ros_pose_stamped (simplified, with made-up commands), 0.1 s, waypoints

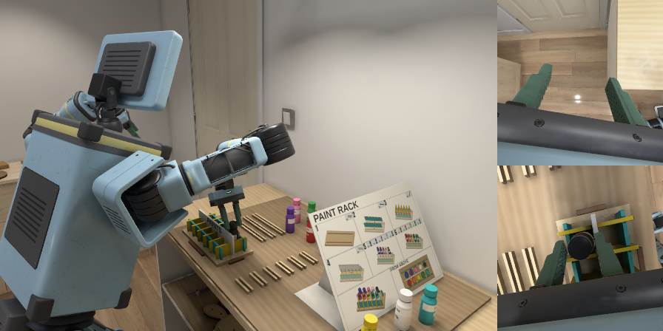R 384 -205 115, -11 -39 -91, -96 27 0, 37. L 414 396 339, 57 0 -82, -41 -86 -29, 70. Base. Camera -354 -932 651, 71 63 -30, 66 -75 -1
right_pose: {position: {x: 0.3836, y: -0.2046, z: 0.1150}, orientation: {x: 0.592, y: -0.779, z: 0.126, w: 0.165}}
right_gripper: {position: 0.0365}
left_pose: {position: {x: 0.4140, y: 0.3956, z: 0.3388}, orientation: {x: -0.921, y: 0.249, z: -0.290, w: 0.080}}
left_gripper: {position: 0.0701}
base: {forward: 0.0000, left: 0.0000, turn_left: 0.000}

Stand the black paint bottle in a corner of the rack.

right_pose: {position: {x: 0.3836, y: -0.2046, z: 0.1170}, orientation: {x: 0.595, y: -0.775, z: 0.125, w: 0.169}}
left_pose: {position: {x: 0.4142, y: 0.3956, z: 0.3389}, orientation: {x: -0.921, y: 0.249, z: -0.288, w: 0.079}}
base: {forward: -0.0001, left: 0.0004, turn_left: 0.000}
